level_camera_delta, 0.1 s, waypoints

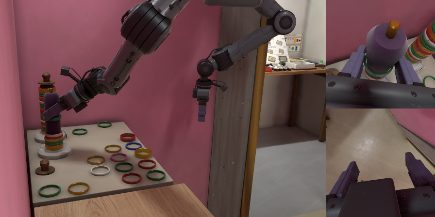R 185 480 1513, 0 100 0, 16 0 99, 94. L -355 371 1152, -81 57 13, 15 0 99, 57. Base. Camera 519, 1 29 96, 100 -3 0

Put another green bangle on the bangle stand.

R500499500 L501520500500500500497 B500500500
